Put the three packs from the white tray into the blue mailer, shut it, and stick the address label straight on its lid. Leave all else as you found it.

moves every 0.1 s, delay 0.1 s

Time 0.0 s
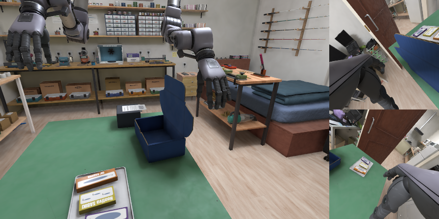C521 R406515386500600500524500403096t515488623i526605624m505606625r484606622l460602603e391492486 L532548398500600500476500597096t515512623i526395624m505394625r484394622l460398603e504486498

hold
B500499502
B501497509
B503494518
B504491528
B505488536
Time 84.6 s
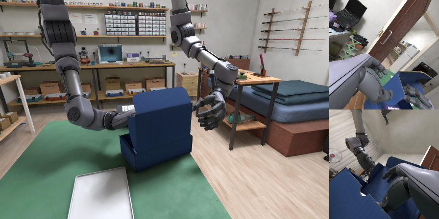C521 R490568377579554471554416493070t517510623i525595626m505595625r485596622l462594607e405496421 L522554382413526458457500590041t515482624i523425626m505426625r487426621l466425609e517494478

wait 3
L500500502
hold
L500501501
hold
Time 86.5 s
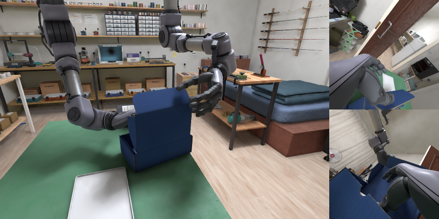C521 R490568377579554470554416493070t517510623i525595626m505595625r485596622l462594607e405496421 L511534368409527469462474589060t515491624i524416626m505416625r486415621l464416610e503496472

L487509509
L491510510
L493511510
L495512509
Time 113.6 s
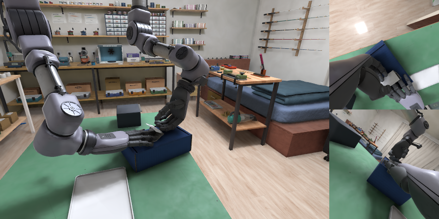C521 R467587368534592519576461553034t556604574i531645594m505660593r480647595l456622585e403493387 L493562383420530448476404483018t516469623i522433625m505439625r488439621l469438609e469495459

Ri500497504m500492510 Li499509498
Rm500493508r500497504 Li500504499m500502500
R498507501i499496505m500493508l500499501 Li500502500
Ri500496504m500493508r501496505 Lt499508503i500496502m500498501
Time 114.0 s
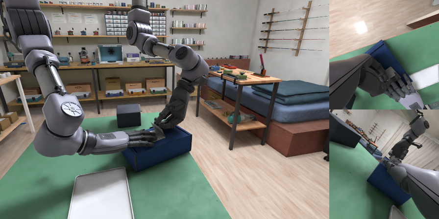C521 R467587368534592520576461553032t556604574i531646594m505656598r480647594l456623584e403493386 L492562383420529448476404483002t516459622i521443624m505442624r488439621l469438609e469495459

Rm500493508r501495506l500499502
Ri499495506m500492509 L501500502t499507502
Ri499495505r501494506 L502500502i500499500
Ri499495506m500491510r501494506 L503500502
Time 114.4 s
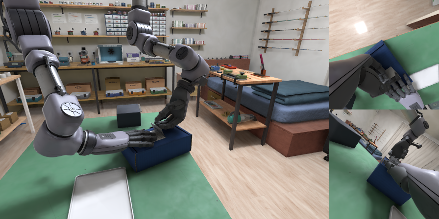C521 R467587368534592520575461552031t556604574i531645595m505655599r480647595l456623585e403493386 L493562383420529448476404483012t515467624i522439626m505440625r488439621l469438609e469495459

Ri499494506m500491510r501494507 L503500502
Rt499500500i499495506m500491510r501495506 L503500503
Ri499495506m500491511r501494507 L502500503
Ri499495507m500490511l500499500 L502500502
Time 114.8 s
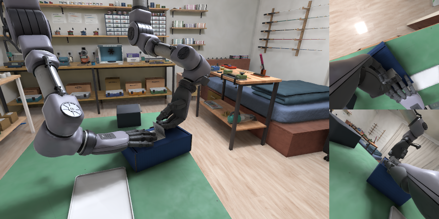C521 R468587368535592520575460552030t555604574i530644595m505655600r480646596l456622586e403493386 L494562384420529448476404483013t515467624i522439625m505440625r488439621l469438609e470495460

Rt499501501i499494507 L502500502
Rm500491509r501494507l500501498 L503500502
Rt500500501i499493507m500491510r501494507l500500499 L503500502
Rt498501500i499494506m500490510 L503499502
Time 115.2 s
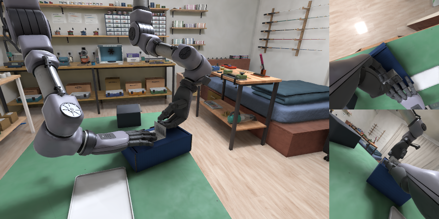C521 R468587368535591520575460552030t555604575i530644596m505654601r480645597l456622585e403493386 L495562384420529448476404483013t515467624i522439625m505440625r488439621l469438609e471495460

Rt497501500 L502500503
Rt499500499m500491509r501495506l500500501 L502500503
Rt502500500m500489511l500501500 L502500502
Rt504499500r501494506l500500501 L503500502
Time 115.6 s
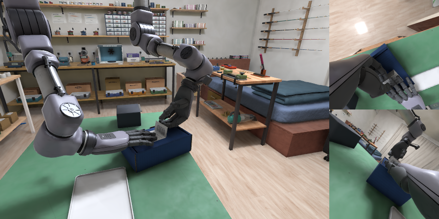C521 R468587368535591520575460552029t552605574i530644596m505654601r480645597l456622585e403493386 L497562385420529448476404483013t515467624i522439625m505440625r488439621l469438609e472495461

Rt501500500i499494507r501492508 L502500502
Rt502500500r501492507 L502500503
Rt502499500r501494506 L502500502
Rm500488511 L503500502
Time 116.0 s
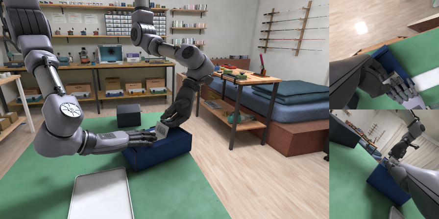C521 R468587368535591520575460552030t556604574i530644597m505654601r480645597l456622586e403493386 L498562386420529448476404483013t515467624i522439625m505440625r488439621l469438609e473496462

Rr501494506 L503500502
Rt499501500i499494506 L502500503
Rt499501500m500488512 L502500503
Ri499494506m500488512r501493507
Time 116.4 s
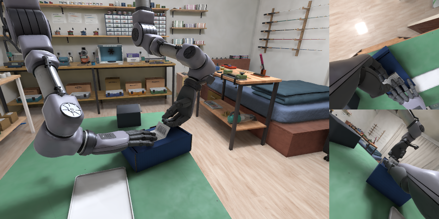C521 R468586368535591520575459552030t556604574i530643597m505653601r480644597l456622586e403493386 L499561387420529448476404483013t515467624i522439625m505440625r488439621l469438609e474496462

hold
Rt501500500
Rt501500500
Rr501493508
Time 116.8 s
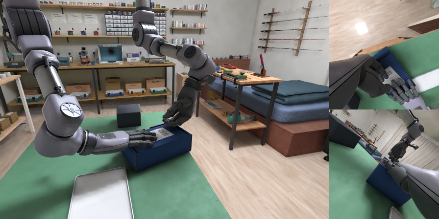C521 R468586368535591520575459552030t557604574i530643597m505653602r480644597l456622586e403493386 L499561387420529448476404483013t515467624i522439625m505440625r488439621l469438609e474496462

Rt501500500
Rt500500501m500488512r501493507 L499500500
Rr501494507 L498500500
Rt498501500
Rr501494506
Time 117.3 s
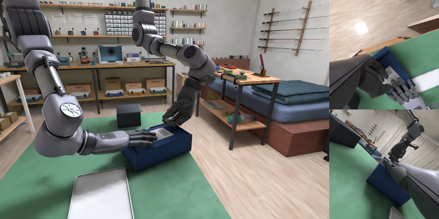C521 R468586368536591520575459552030t557603575i530643597m505653602r480644598l456622586e403493386 L499561387420529448476404483013t515467624i522439625m505440625r488439621l469438609e474496462

Rr501495505
Rt501500500
R496507500m500488512r501494506 L503498502t500504500i500497500m500496500r500497500l499497500
R496502500 L507494505500500501500t500507500i501493500m500493500r499493500l499493500
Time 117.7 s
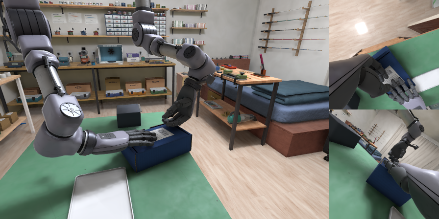C521 R468586368536591520575459552029t556604574i530643597m505654602r480645598l456622586e403493386 L499561387420529448476404483013t515467624i522439625m505440625r488439621l469438609e474496462

R497497501 L513489509t500510500i501490500m500490500r499490500l498491500
R498492501t499500500 L517485512499500502500t500511500i501489500m500489500r499489500l498490500
R502491503m500490509 L522482514498501502500t500511500i501489500m500489500r499489500l498490500
R508493506i500502498m500494505r500502499 L526479516498501503500t500509500i501492500m500491500r499492500l498492500
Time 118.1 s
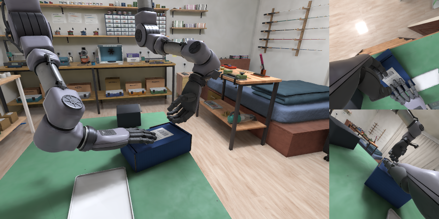C521 R468584368533592519576462553026t557604574i530639601m505650606r480641602l456622586e400494391 L503558390420528448477404483029t515475624i522431625m505431625r487430621l467430609e478496466

R511498507i501505495m500498502r499505495 L529477518498500503500m500495500
R511504507 L530477519498500503500i500498500
R507509504i500503497m500501499r500503496 L526480517498500503500
R503512502m500502498 L520485512
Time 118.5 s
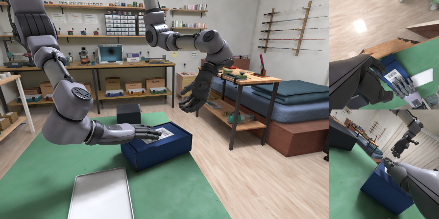C521 R471582371532593518577464553025t556604574i530642598m505645611r480643599l456622586e402494395 L516547398418523447481403486049t515485624i523421625m505421625r486421621l465421609e489495475

R500513501m500501499r500501499 L511492507499500501500
R498511500 L504497503
R499508501m500496504
R499507501i500499501
